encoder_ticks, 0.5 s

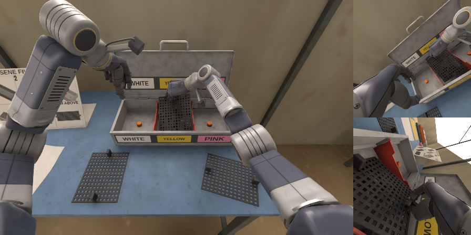R joints -3 72 -27 26 66 -60 -101, 742 9 129, 56 10 -82, -9 99 6, 0, tips 10 41 122, 23 48 122, 10 61 127, -10 43 56, -22 42 51. L joints 30 81 -44 96 50 -112 40, 532 167 323, 0 0 -100, -100 0 0, 40, tips 15 -19 125, 24 -74 126, 6 -74 125, -10 -40 66, -21 -39 60. Torso joints 553. Base. Head 0 45. Camera 116 1 616, 70 0 -71, 0 -100 0
2016,2864,1740,2339,2798,1361,894,0,10,41,122,23,48,122,10,61,127,-10,43,56,-22,42,51,2390,2974,1547,3142,2616,778,2503,40,15,-19,125,24,-74,126,6,-74,125,-10,-40,66,-21,-39,60,553,0,0,2048,2047,2561

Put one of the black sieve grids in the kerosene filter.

2013,2863,1744,2325,2802,1364,877,0,23,70,106,20,41,118,5,37,113,-10,43,55,-21,41,52,2390,2974,1547,3142,2616,778,2503,40,15,-18,125,24,-74,126,6,-74,125,-10,-41,66,-21,-39,60,553,0,0,2048,2046,2561
